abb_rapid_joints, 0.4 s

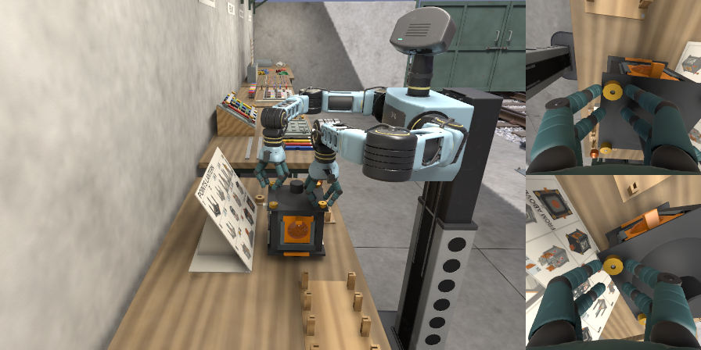R joints 90 16 -90 84 -90 85 93, 492 2 198, 3 8 -100, -90 43 0, 29, tips 18 -22 131, 19 23 131, -19 20 130, -19 -19 130. L joints 102 50 -102 133 94 -79 -93, 339 118 199, 0 -8 -100, 100 9 0, 28, tips 18 22 131, 19 -22 131, -19 -18 130, -19 19 130. Torso joints 737. Base. Camera 492 1059 676, 2 -92 -39, -100 -2 0
T_ROB_R: MoveAbsJ [90.0,16.3,-90.2,84.1,-90.2,84.9,93.5], vmax, fine, tool0;
T_ROB_R: g_MoveTo 29.1;
T_ROB_R: Set_thumb [18.3,-22.5,131.1];
T_ROB_R: Set_index [18.6,22.8,130.9];
T_ROB_R: Set_middle [-18.6,19.8,130.3];
T_ROB_R: Set_ring [-18.6,-19.4,130.0];
T_ROB_L: MoveAbsJ [101.7,50.4,-101.6,133.0,94.0,-78.6,-93.2], vmax, fine, tool0;
T_ROB_L: g_MoveTo 28.4;
T_ROB_L: Set_thumb [18.3,22.3,131.2];
T_ROB_L: Set_index [18.6,-22.3,130.8];
T_ROB_L: Set_middle [-18.6,-18.3,129.9];
T_ROB_L: Set_ring [-18.6,18.7,129.9];
Set_torso [737.3];
Set_base [0.0,0.0,0.0];

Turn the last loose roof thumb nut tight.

T_ROB_R: MoveAbsJ [89.1,16.0,-89.1,83.8,-86.8,88.4,30.4], vmax, fine, tool0;
T_ROB_R: Set_thumb [18.3,-23.0,131.1];
T_ROB_R: Set_index [18.6,22.9,130.7];
T_ROB_R: Set_middle [-18.6,21.1,130.6];
T_ROB_R: Set_ring [-18.6,-21.9,130.6];
T_ROB_L: MoveAbsJ [103.3,50.2,-103.2,133.0,90.3,-79.9,-29.5], vmax, fine, tool0;
T_ROB_L: g_MoveTo 28.3;
T_ROB_L: Set_thumb [18.3,22.1,131.4];
T_ROB_L: Set_index [18.6,-22.9,130.7];
T_ROB_L: Set_middle [-18.6,-22.2,130.8];
T_ROB_L: Set_ring [-18.6,22.6,131.1];
Set_base [0.0,0.1,0.0];
